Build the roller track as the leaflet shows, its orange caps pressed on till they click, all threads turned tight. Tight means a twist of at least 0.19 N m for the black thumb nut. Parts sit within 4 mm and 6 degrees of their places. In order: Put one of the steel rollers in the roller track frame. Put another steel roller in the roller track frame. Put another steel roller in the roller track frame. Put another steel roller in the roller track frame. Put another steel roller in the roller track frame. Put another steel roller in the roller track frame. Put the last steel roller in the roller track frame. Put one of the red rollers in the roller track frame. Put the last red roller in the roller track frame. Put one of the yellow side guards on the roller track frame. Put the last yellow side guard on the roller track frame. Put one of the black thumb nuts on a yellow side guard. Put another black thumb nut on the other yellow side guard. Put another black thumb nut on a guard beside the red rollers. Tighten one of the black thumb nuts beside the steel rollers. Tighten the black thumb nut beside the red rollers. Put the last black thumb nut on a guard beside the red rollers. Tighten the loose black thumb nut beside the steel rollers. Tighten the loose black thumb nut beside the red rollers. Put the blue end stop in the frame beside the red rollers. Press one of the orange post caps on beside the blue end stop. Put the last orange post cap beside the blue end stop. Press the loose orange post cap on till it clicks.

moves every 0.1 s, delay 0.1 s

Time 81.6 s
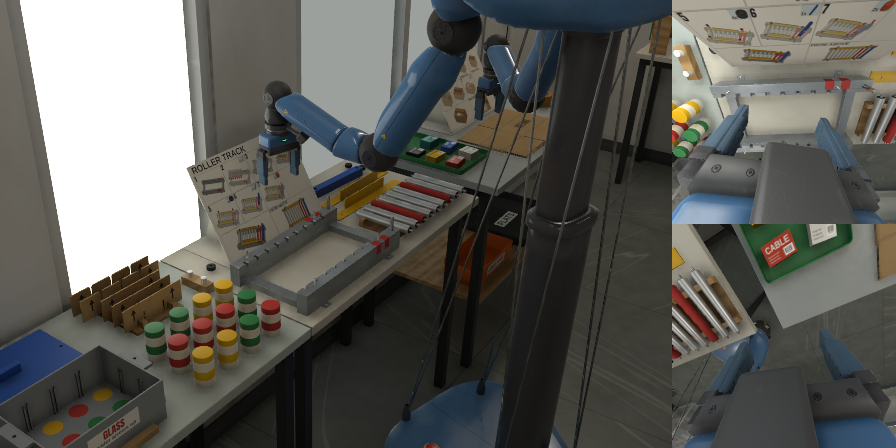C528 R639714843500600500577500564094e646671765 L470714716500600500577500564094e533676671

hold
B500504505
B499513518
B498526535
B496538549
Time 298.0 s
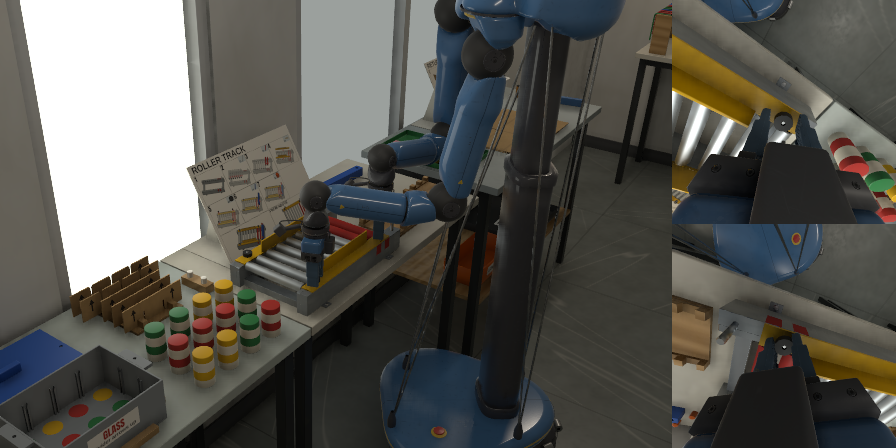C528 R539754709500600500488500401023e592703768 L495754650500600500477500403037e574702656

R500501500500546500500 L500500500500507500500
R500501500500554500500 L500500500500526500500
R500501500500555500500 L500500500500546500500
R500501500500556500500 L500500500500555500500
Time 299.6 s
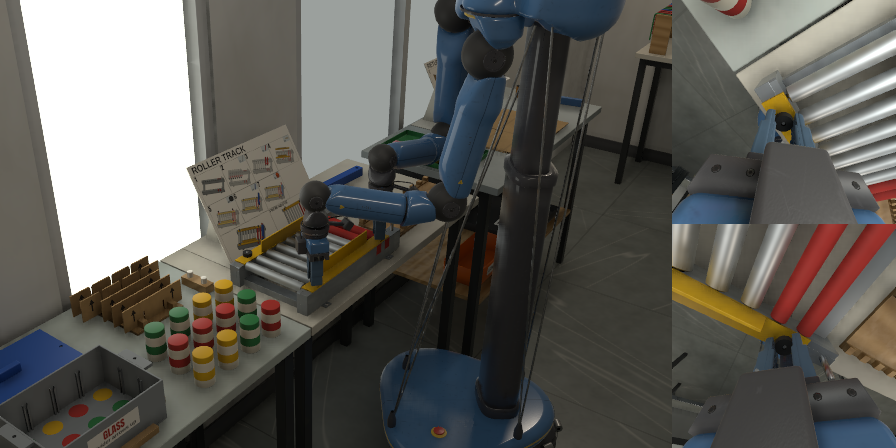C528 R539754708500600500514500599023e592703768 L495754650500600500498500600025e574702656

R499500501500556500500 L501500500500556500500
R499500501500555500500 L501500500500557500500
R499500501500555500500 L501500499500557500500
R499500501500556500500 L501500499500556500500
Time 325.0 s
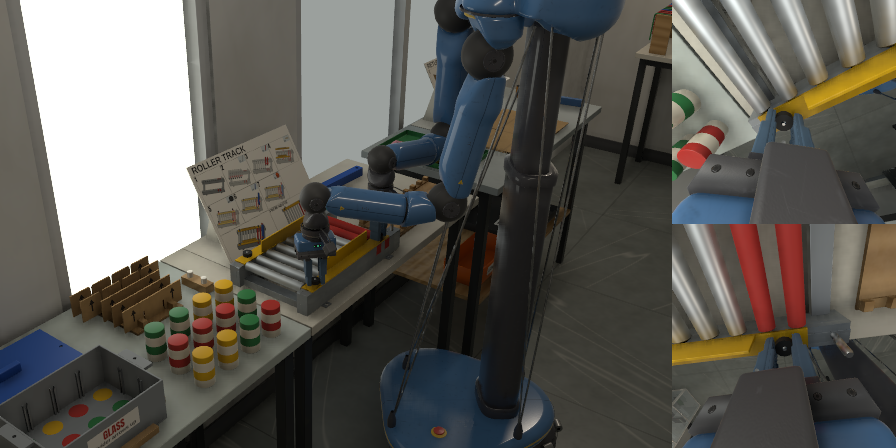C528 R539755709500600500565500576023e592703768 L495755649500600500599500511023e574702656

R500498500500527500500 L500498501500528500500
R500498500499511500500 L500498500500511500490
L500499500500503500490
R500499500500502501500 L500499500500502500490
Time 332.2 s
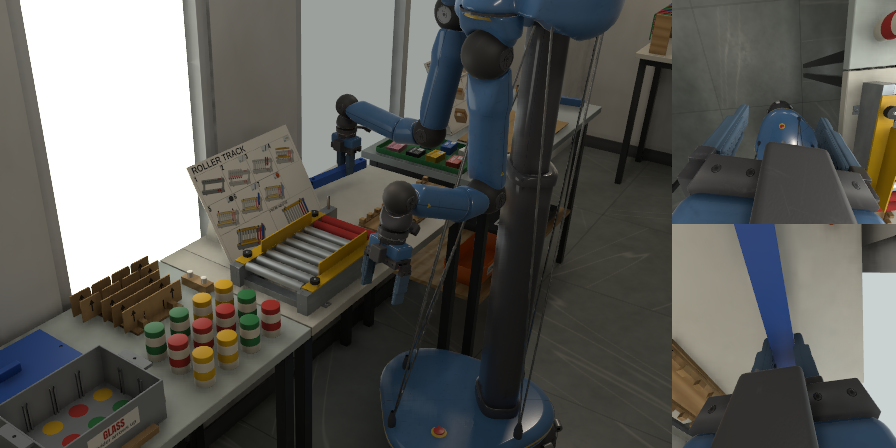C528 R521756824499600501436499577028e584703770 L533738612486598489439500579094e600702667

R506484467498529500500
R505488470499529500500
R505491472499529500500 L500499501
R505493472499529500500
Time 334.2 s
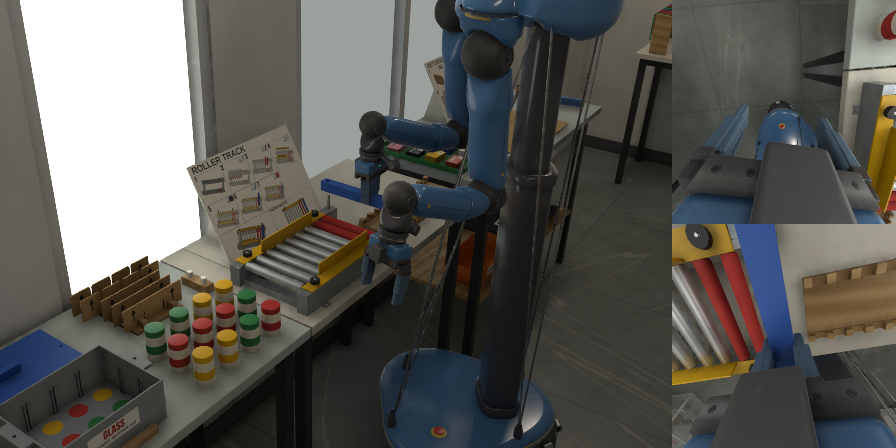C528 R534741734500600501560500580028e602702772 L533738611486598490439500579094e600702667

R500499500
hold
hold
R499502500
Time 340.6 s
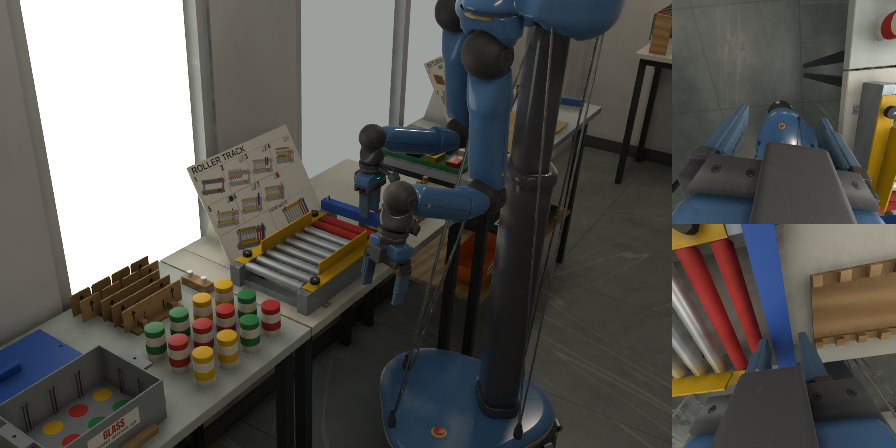C528 R533747736499600500555501583040e604702773 L533738612486598490439500579094e600702667

R479490534501478501500
R475501542501473502500
R476507546501471503500
R477508547501471503500
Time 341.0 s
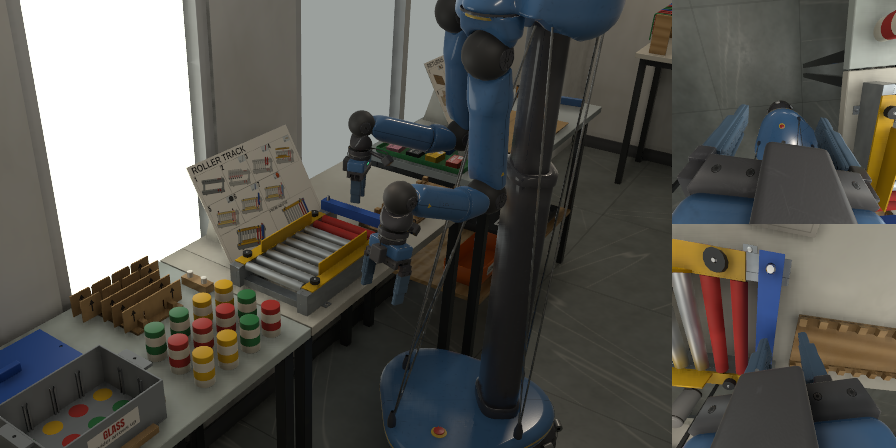C528 R524746754496600500520501598040e603702768 L533738612486598490439500579094e600702667

R477508547501471503500
R476507547500471503500
R474507545500471503500
R472507543500471503500
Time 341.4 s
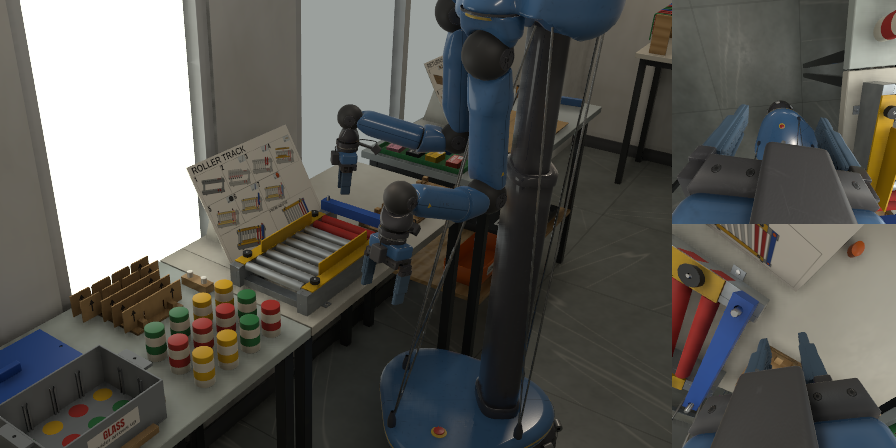C528 R514749775493600497476501597040e596703764 L533738612486598490439500579094e600702667

R469507541500471503500
R466507538500471503500
R461507534499471503500
R459506529499473503500
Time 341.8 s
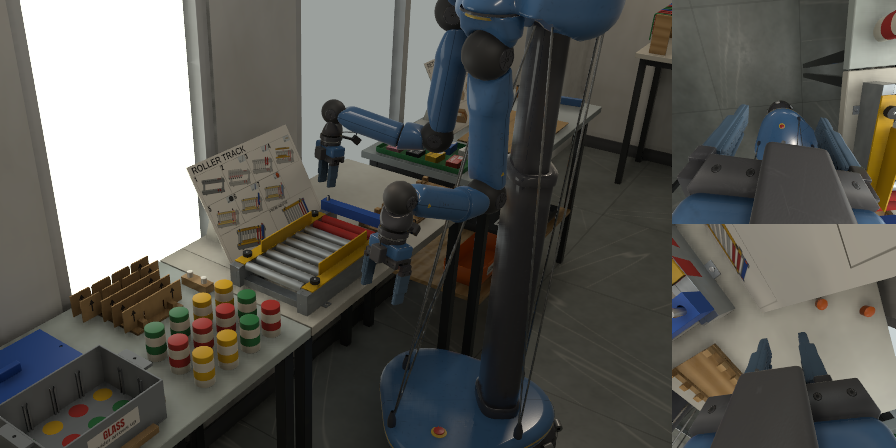C528 R500753792491599492436501577040e579702769 L533738612486598490439500579094e600702667

R464505521500478502500
R473503513500484501500
R486501506500492501500
R496500502
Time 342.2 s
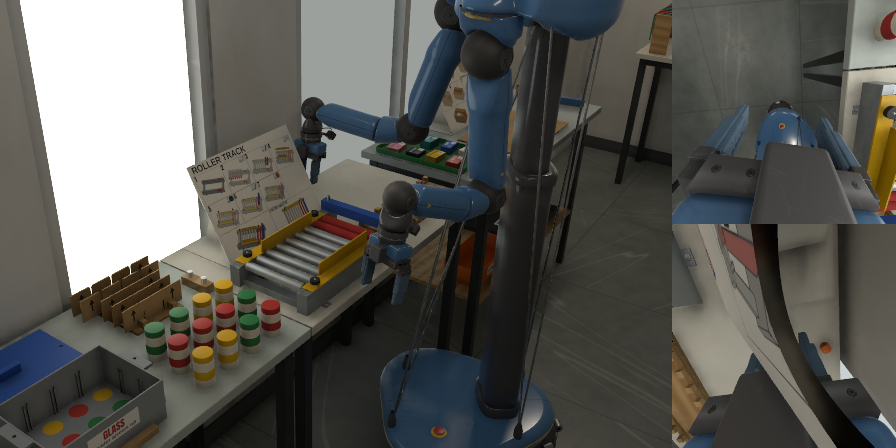C528 R488754799492599489419500559040e566699775 L532738612486598490439500579094e600702667

hold
R501499500500500500500
hold
R499502500
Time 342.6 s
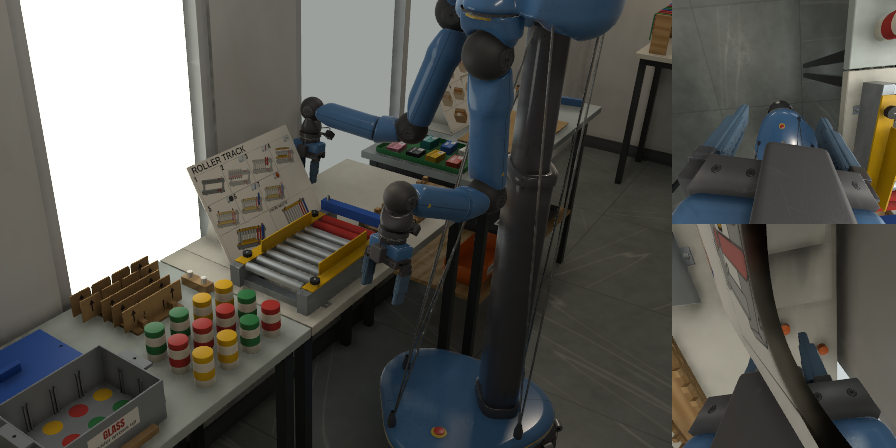C528 R488754799492599489419500559040e566699775 L533738612486598490439500579094e600702667

R499511499
R500520499
R500527500
R500529500
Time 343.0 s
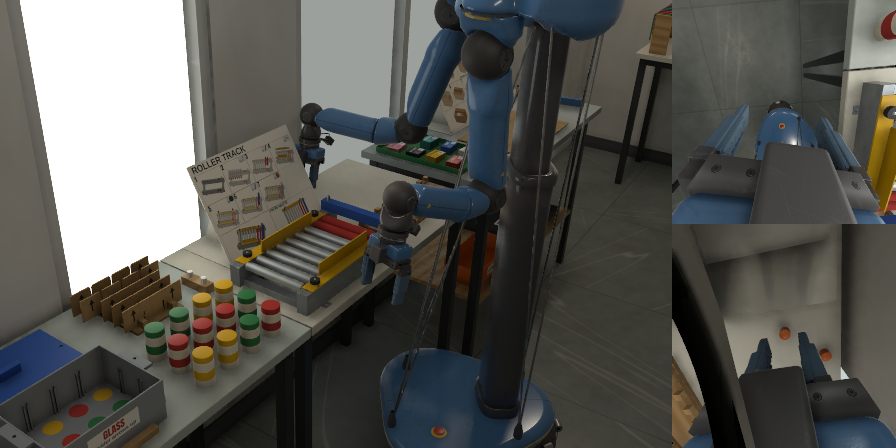C528 R488762799492599489419500559040e566699775 L533738612486598490439500579094e600702667

R500525500
R500518500
R500509500
hold
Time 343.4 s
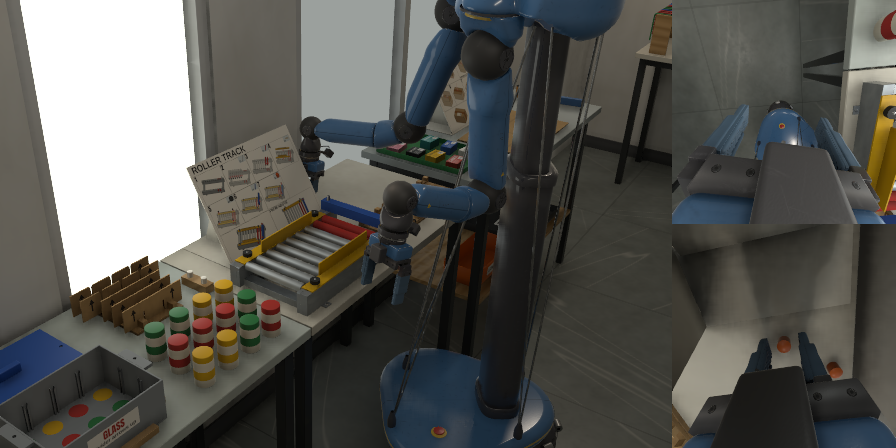C528 R488771799492599489419500559040e565699776 L533738612486598490439500579094e600702667

R500500500
hold
R500499500500500500461
R500499500
hold
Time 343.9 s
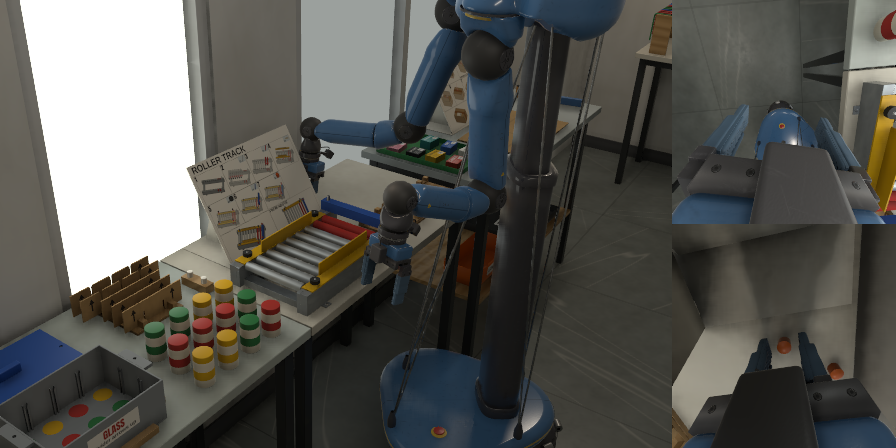C528 R488771799492599489419500559040e565699776 L533738612486598490439500579094e600702667

hold
hold
hold
hold
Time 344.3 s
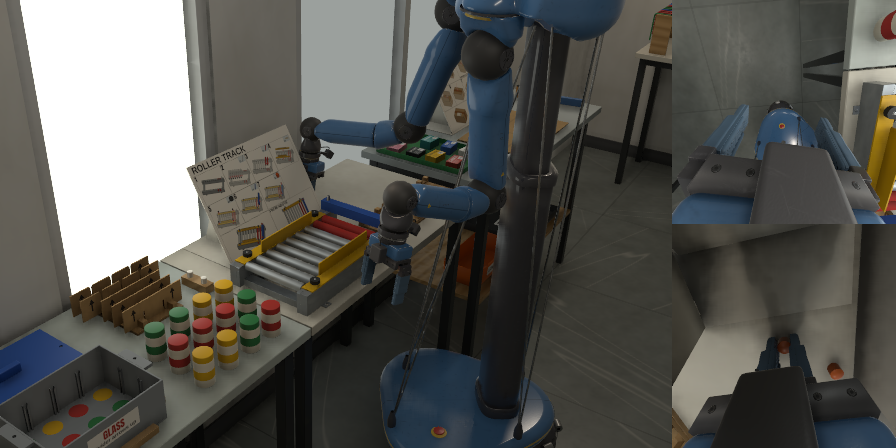C528 R488771799492599489419500559018e565699776 L533738612486598490439500579094e600702667

hold
R503487499500501500500
R508473496500503500500
R519466489500508500500
R528463481500513500500
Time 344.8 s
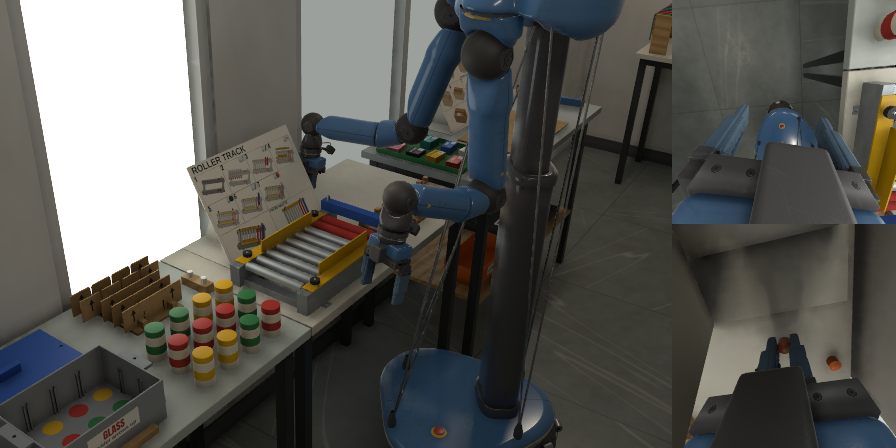C528 R490763798491599489421500562018e571701773 L532738612486598490439500579094e600702667

R530465470500518500500
R526469461499521499500
R517474453499523499500
R509477449499524499500
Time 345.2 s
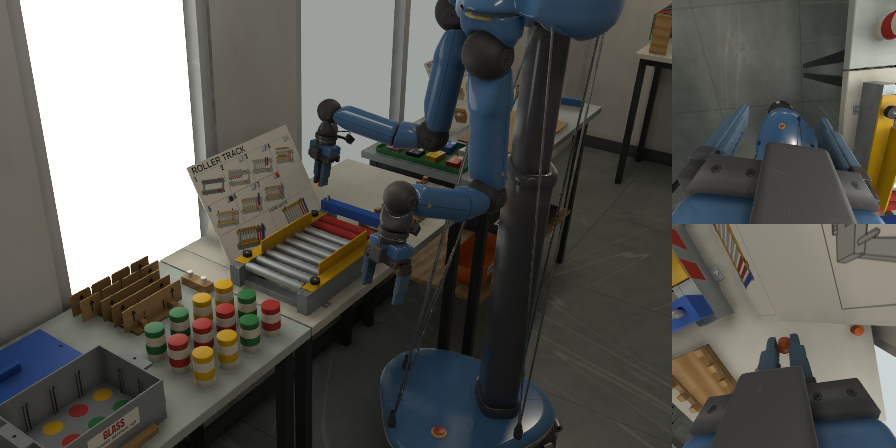C528 R501748783488599492442499581018e585703767 L533738612486598490439500579094e600702667

R505479448499523500500
R505480451499522500500
R506483460499518500500
R507488472499513499500
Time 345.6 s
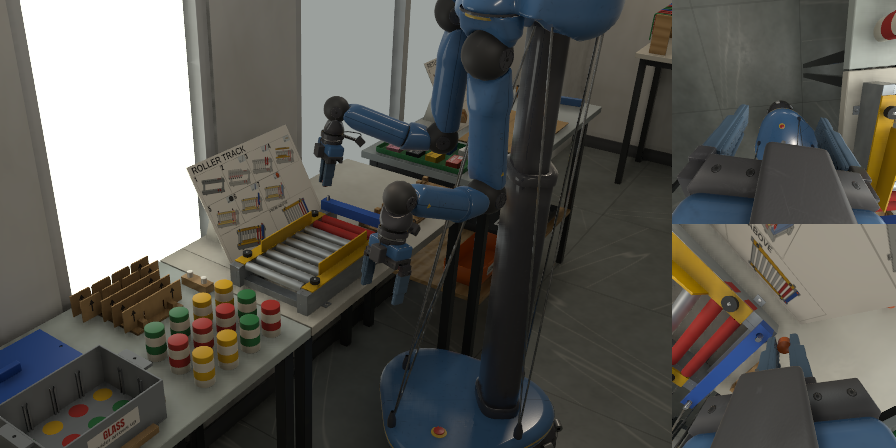C528 R503739762486599497472499596018e588703765 L533738612486598490439500579094e600702667

R504494486499507499500
R501498496500503500500
hold
hold
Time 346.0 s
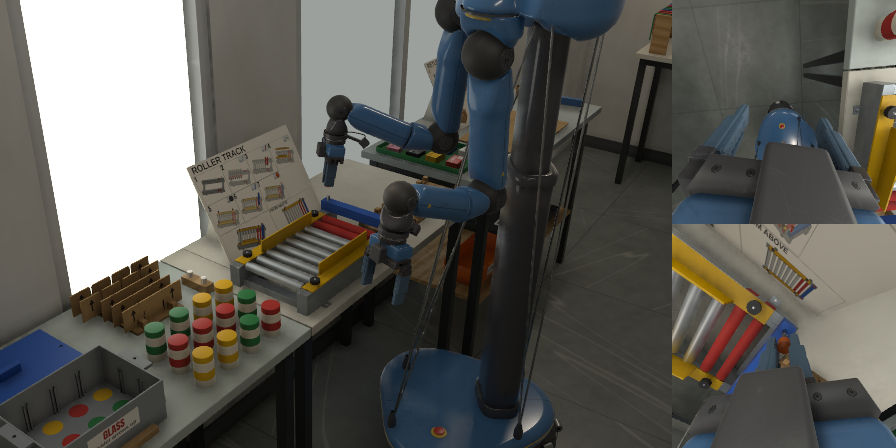C528 R504737756486599498482500598018e588703765 L533738612486598490439500579094e600702667

R500508500
R501515500
R501514500
R500510500
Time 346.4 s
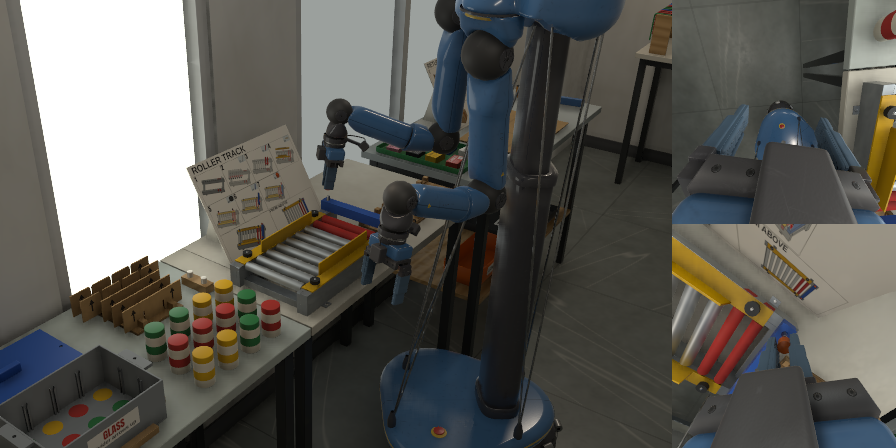C528 R504741756486599498482500598018e589703765 L533738612486598490439500579094e600702667

R500507500
R500504500
hold
hold
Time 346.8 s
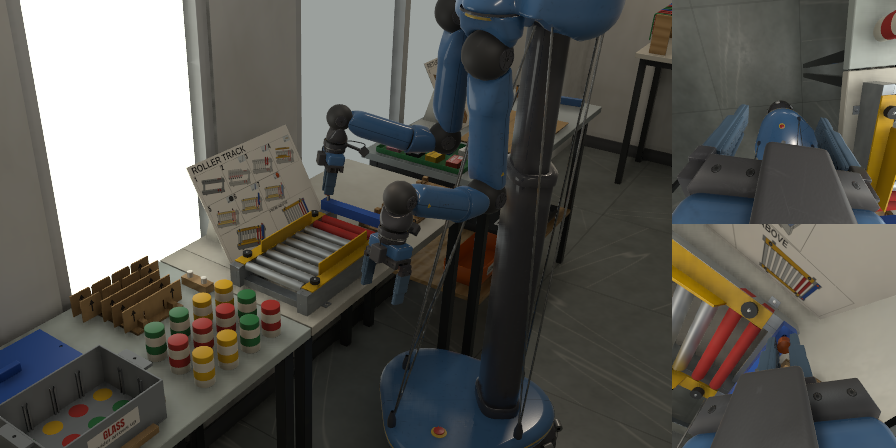C528 R504744756486599498482500598018e590703765 L533738612486598490439500579094e600702667

R501500500
hold
R500500500
R500501500
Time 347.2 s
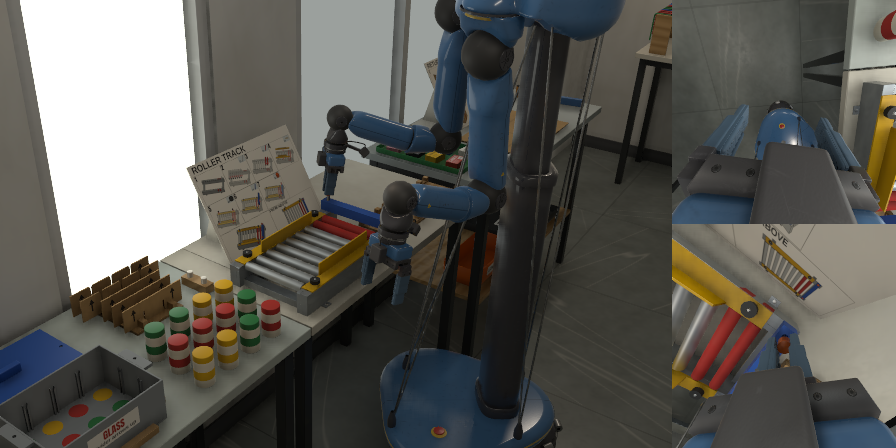C528 R504744756486599498482500598018e590703765 L533738612486598490439500579094e600702667

R500502500
R500503500
R500504500
R500504500
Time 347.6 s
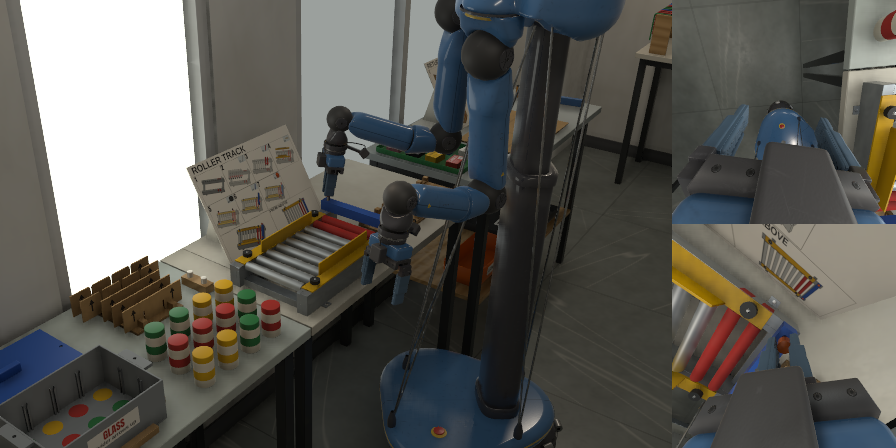C528 R504745756486599498482500598018e590703765 L533738612486598490439500579094e600702667

R500505500
R500505500
R500504500
R500502500
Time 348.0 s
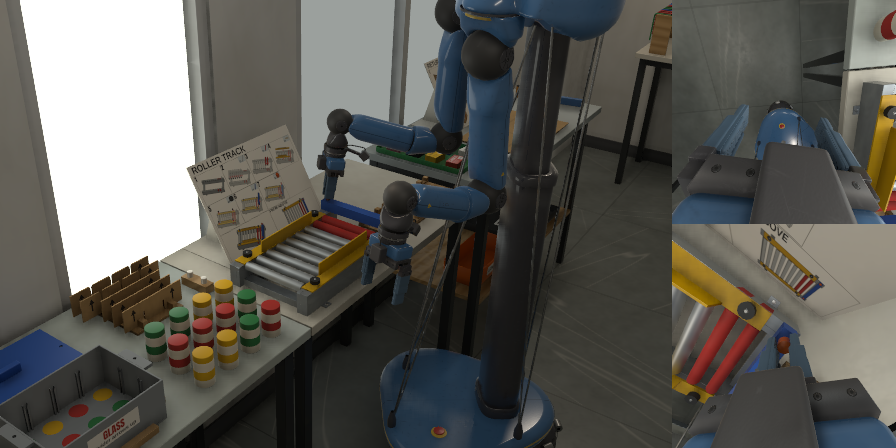C528 R505747756486599498482500598018e591703766 L533738612486598490439500579094e600702667

hold
R500500500
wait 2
R500502500
R500505500
R500507500
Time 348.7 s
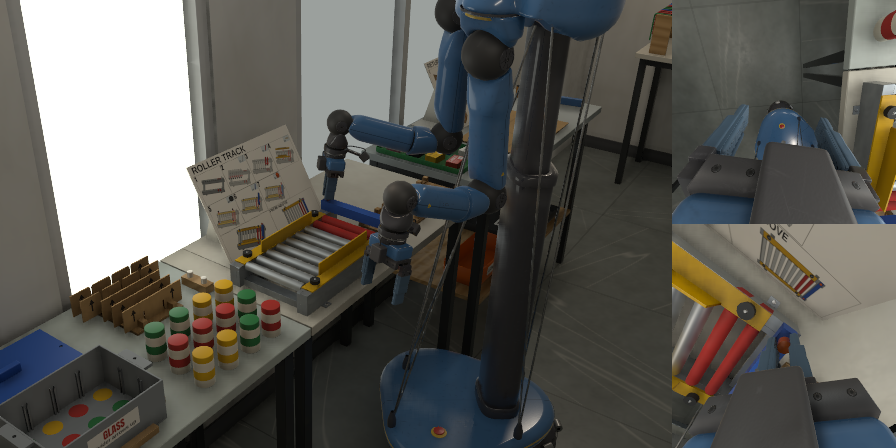C528 R505747756486599498482500598018e591703766 L533738612486598490439500579094e600702667

R500509500
R500510500
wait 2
R500505500
R500501500499499499514
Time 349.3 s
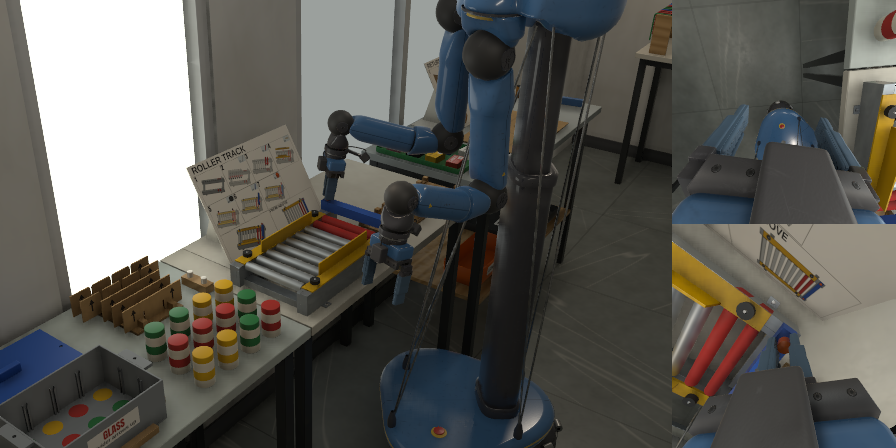C528 R505748756485599498482500598018e591703766 L533738611486598490439499579094e601702667

hold
hold
hold
R499500500
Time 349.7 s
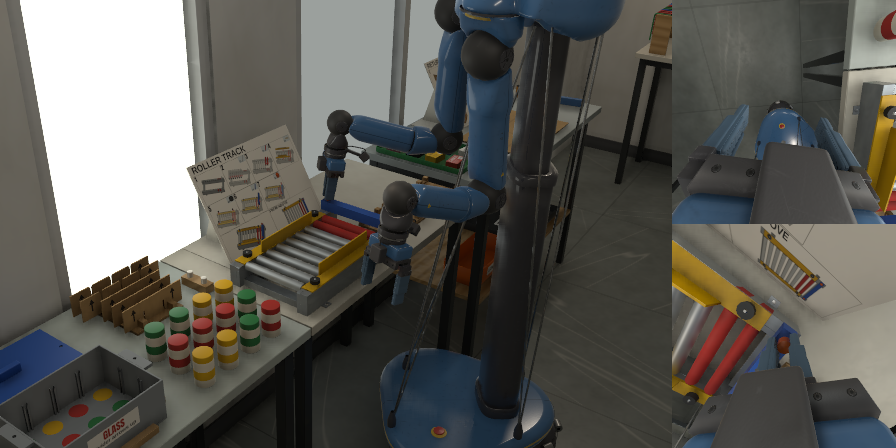C528 R505748756486599497481500598030e591703766 L533738612486598490439500579094e600702667

hold
hold
hold
R499488504500502500500
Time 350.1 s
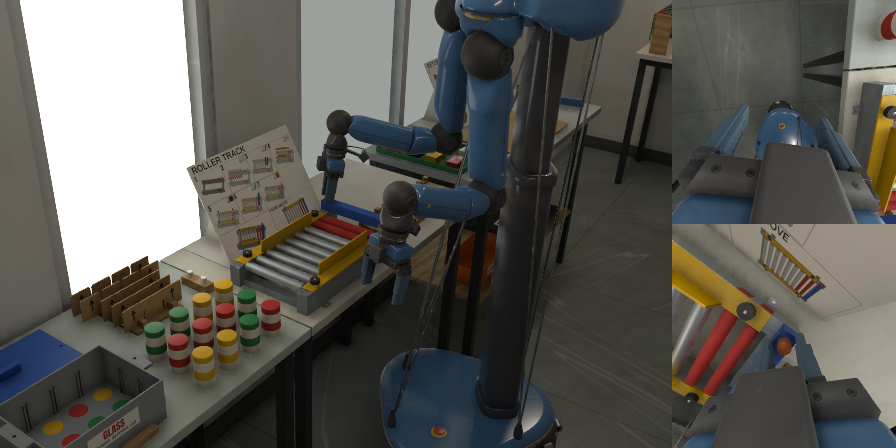C528 R504748756486599497481501598032e591703766 L533738612486598490439500579094e600702667

R497478511500504501506
R493483526500509502500
R490494542500514502500
R490504552500517503500
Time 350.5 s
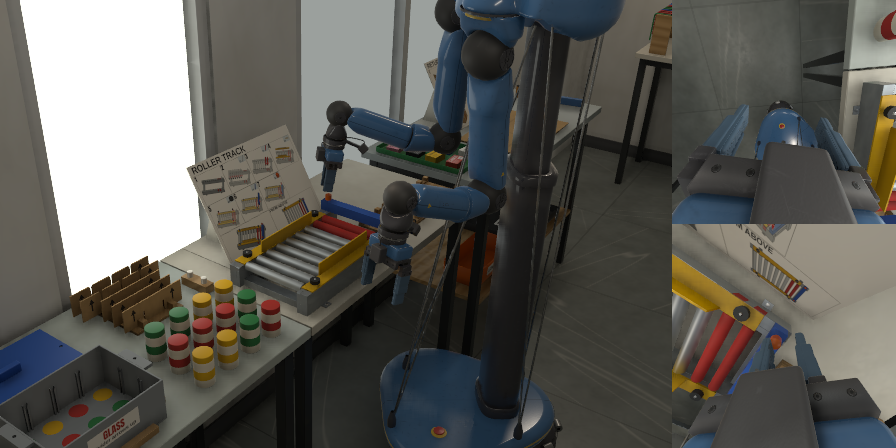C528 R502741765484599498491500600035e589703765 L533738611486598490439500579094e600702667

R491509556500518503500
R491511557501519503500
R489512557501519503500
R485512557501519504500
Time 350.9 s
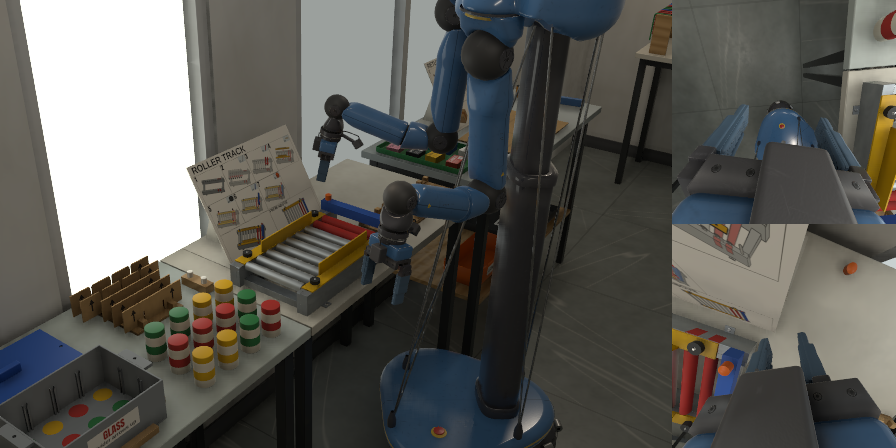C528 R499745789480598503519501598038e585703767 L533738612486598490439500579094e600702667

R480512555502519504500
R472512549502518503500
R467512543502517503500
R470511532502514502500
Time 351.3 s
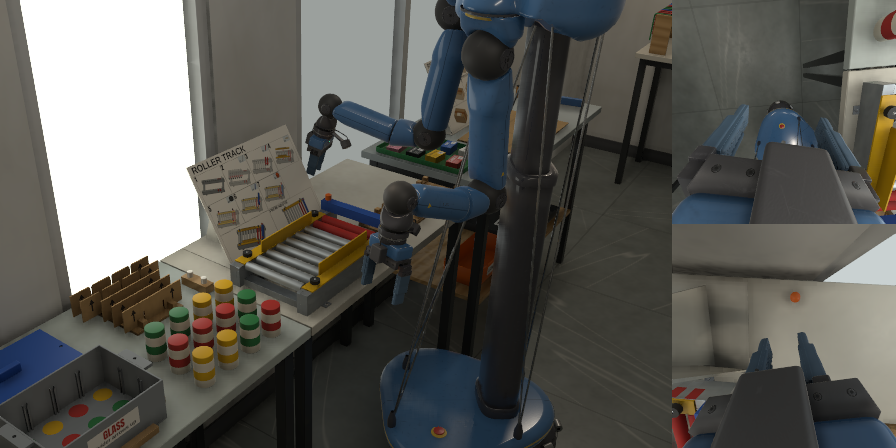C528 R490751813477597510545501589038e573701774 L533738612486598490439500579094e600702667

R477509519502509501500
R487505508501504501500
hold
hold
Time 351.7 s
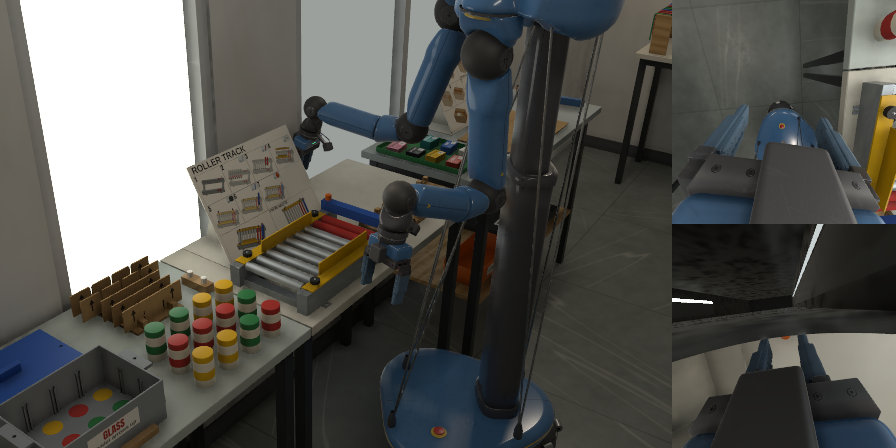C528 R482754820477596515555500583038e567699777 L532738612486598490439500579094e600702667

hold
R500511500
R499522500
R500528500
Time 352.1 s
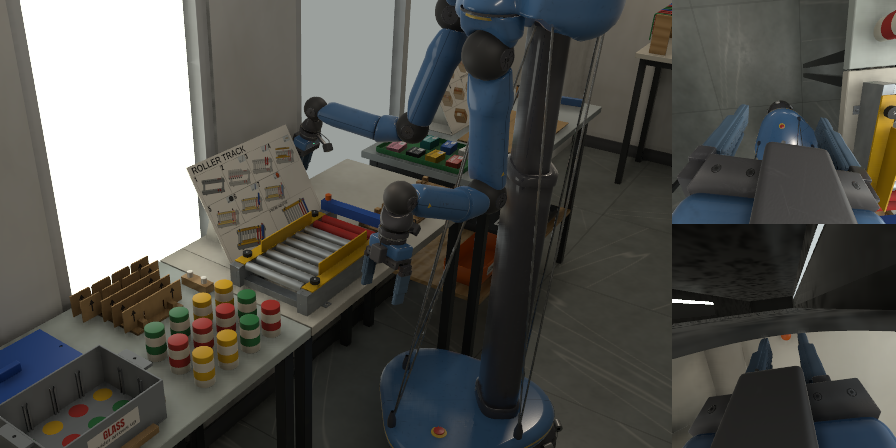C528 R482757820477596515555500584038e567699777 L533738612486598490439500579094e600702667

R500528500
R500524500
R500518499
R501510499
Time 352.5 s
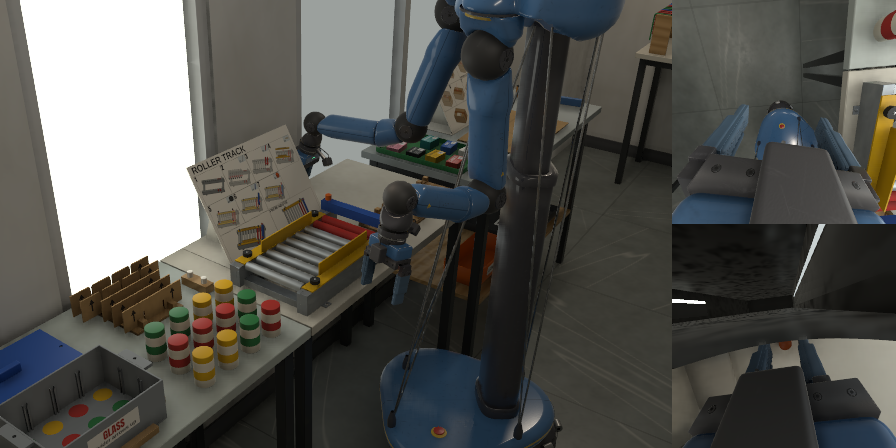C528 R482769820477596515555500584038e566699777 L533738612486598490439500579094e600702667

hold
hold
hold
R500500500501500500462
hold
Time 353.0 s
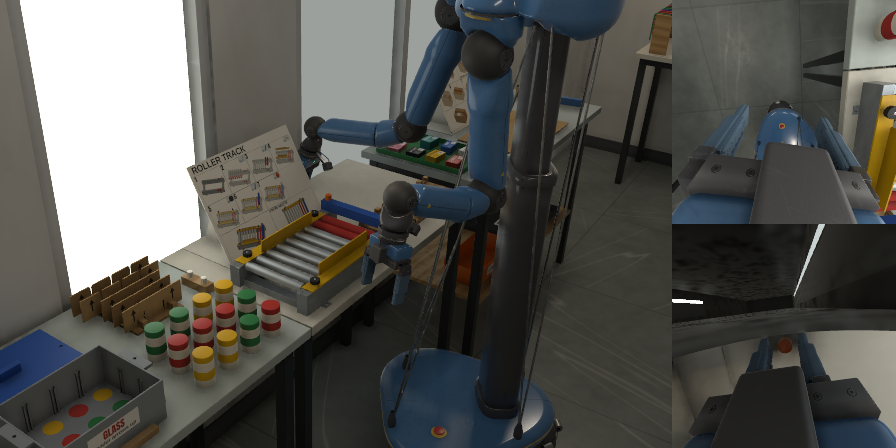C528 R482770820477596515555500584038e566699777 L533738612486598490439500579094e600702667

hold
hold
hold
hold
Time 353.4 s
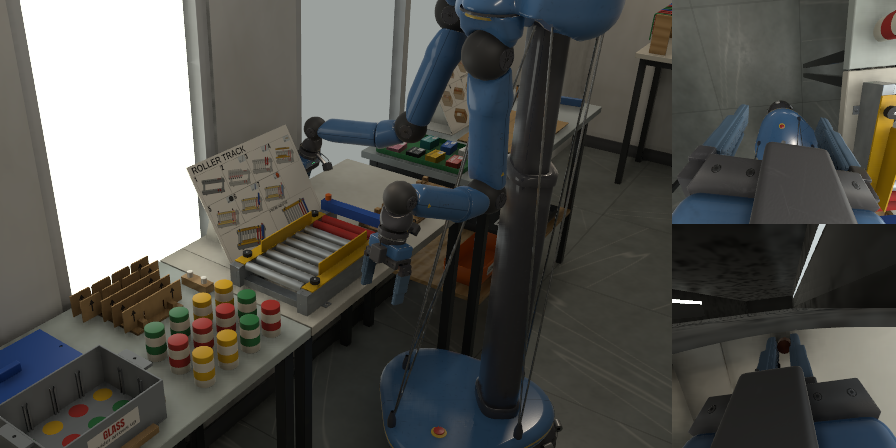C528 R482770820477596516555500584018e566699777 L533738612486598490439500579094e600702667

hold
hold
R501485499
R503469496500499500500
R508457488499495500500
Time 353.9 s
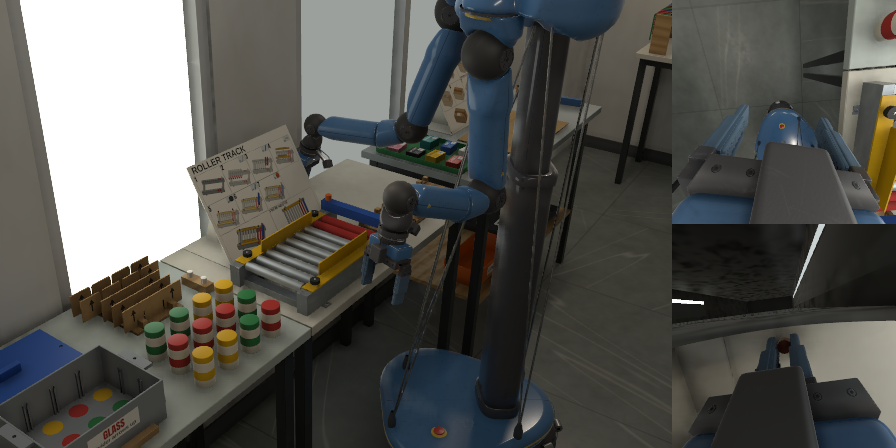C528 R482764819477596515554500584018e568700776 L533738612486598490439500579094e600702667

R513451480499490500500
R520454469500485500500
R525462460500481500500
R527472453500478500500
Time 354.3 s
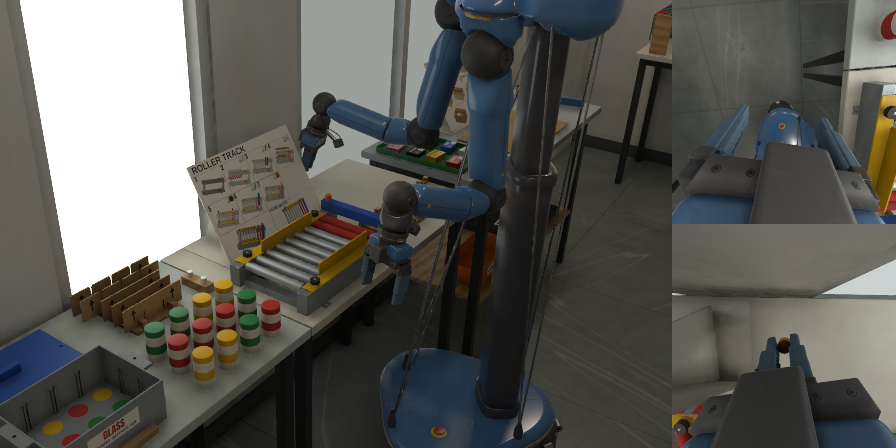C528 R490744806474596510536500593018e578702770 L533738612486598490439500579094e600702667

R528479449500477499500
R529486447500476499500
R529491446499475500500
R530495444499475500500
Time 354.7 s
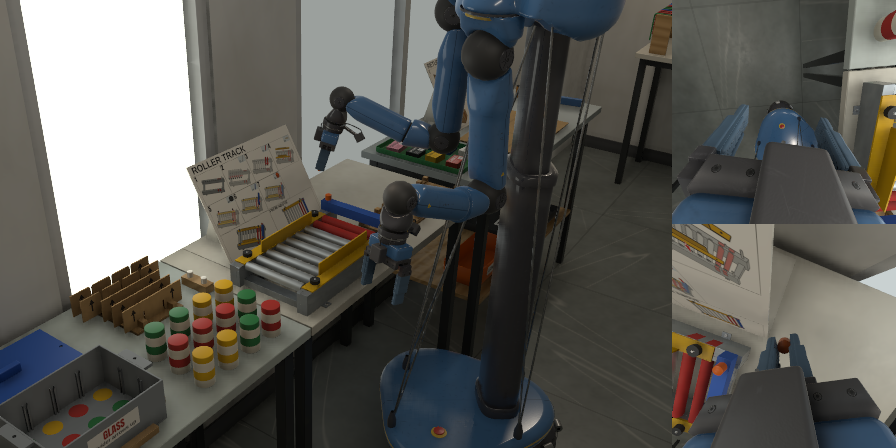C528 R502737783472596501500499600018e593703765 L533738612486598490439500579094e600702667

R531498444499475499500
R532500445499474499500
R533500446499474500500
R535500447499475500500
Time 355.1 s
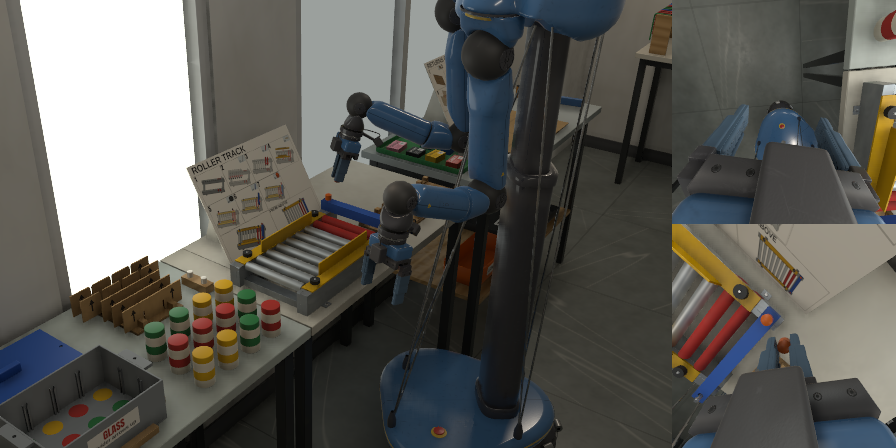C528 R515736758474596490463499593018e607701766 L533738612486598490439500579094e600702667

R537500449499475500500
R541501451499474500500
R544501453499474499500
R546501457500475499500
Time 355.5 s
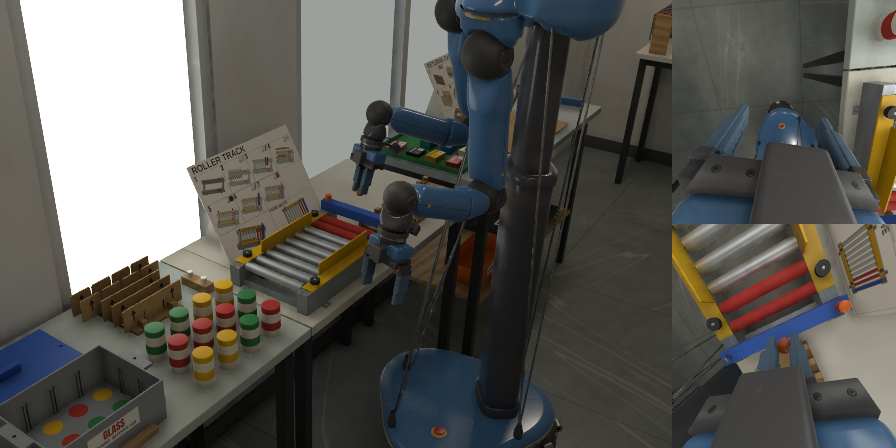C528 R531736736480596482431499572018e616699776 L533738612486598490439500579094e600702667

R547500462500477500500
R540500472499481500500
R529501481499486499500
R516501490499493499500
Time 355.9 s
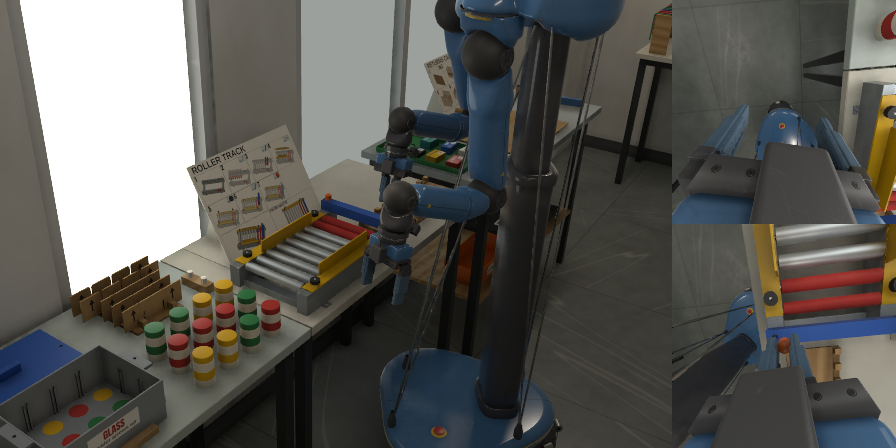C528 R548737723486596477413499550018e616696788 L533738612486598490439500579094e600702667

hold
hold
hold
R501508499
R501515499
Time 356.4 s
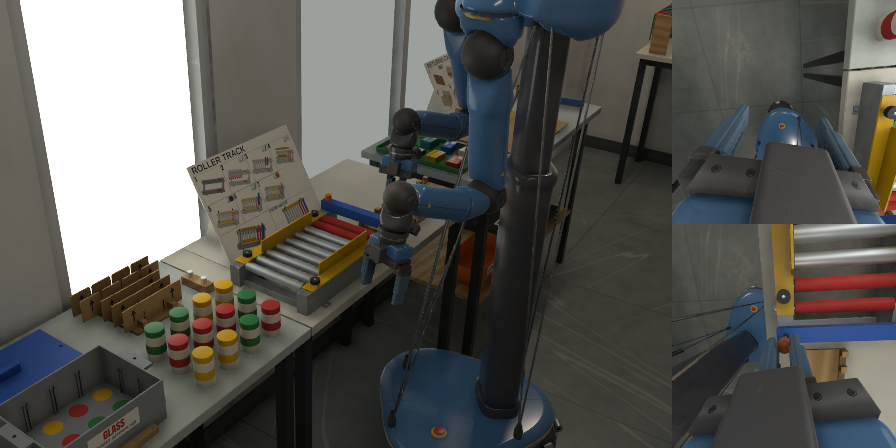C528 R549737722486596476413500549018e616696789 L533738612486598490439500579094e600702667

R500514500
R500509500
R500506500
R500505500
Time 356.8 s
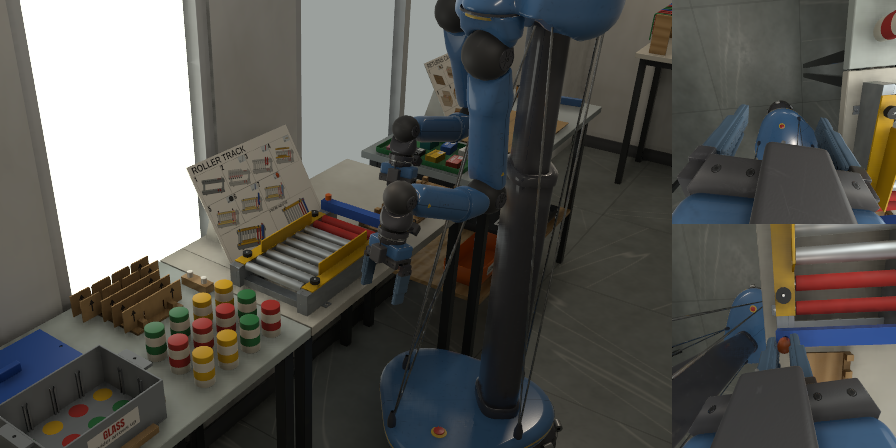C528 R549742722486596476413500549018e616696789 L533738612486598490439500579094e600702667

hold
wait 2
R500500500
R500501500
R500502500
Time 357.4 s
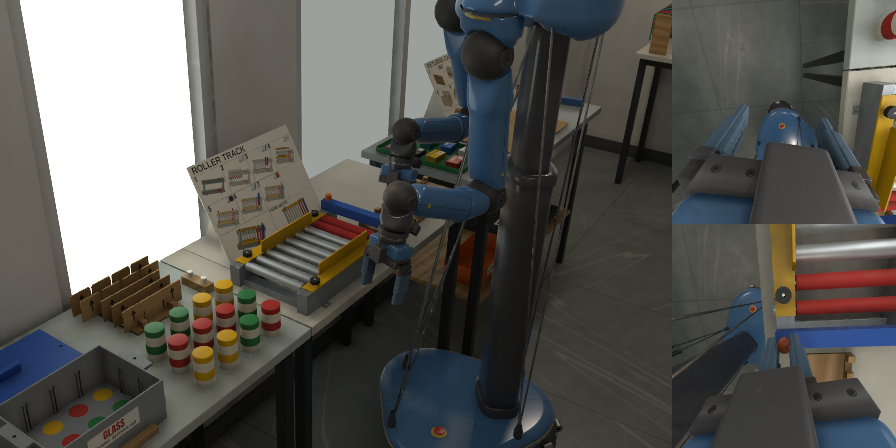C528 R549744722486596476413500549018e616696789 L533738612486598490439500579094e600702667

R500503500
R500504501
R500505501
R499505500
